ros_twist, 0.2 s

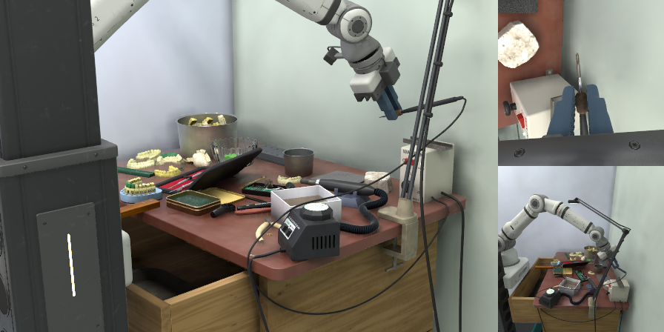R -66 -758 164, -2 -55 -83, 24 -81 53, 12. Base. Camera -1098 339 469, 78 -56 -27, -58 -81 -2

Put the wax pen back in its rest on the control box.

twist: {linear: {x: -0.032, y: -0.011, z: -0.056}, angular: {x: 0.08, y: -0.91, z: -0.02}}
gripper: {position: 0.000}
cmd_vel: {linear: {x: 0.000, y: 0.000}, angular: {z: 0.00}}
